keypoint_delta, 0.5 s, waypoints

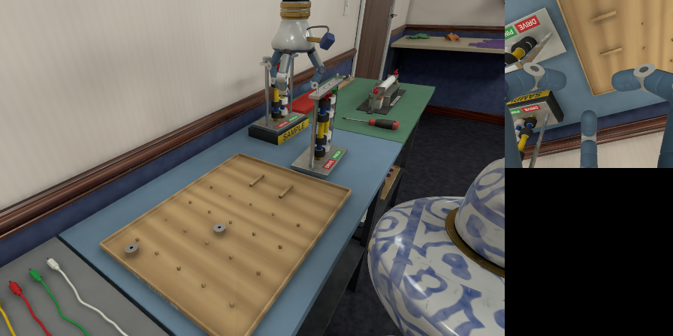R 79 196 641, -3 100 -1, -99 -3 -11, 48, tips 0 -32 134, 28 16 133, -28 16 133. Base. Camera 1220, -2 52 85, 100 4 0

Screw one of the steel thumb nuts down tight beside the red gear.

R431554422493499537515500461t500500500i500500500m500500499 B500500500
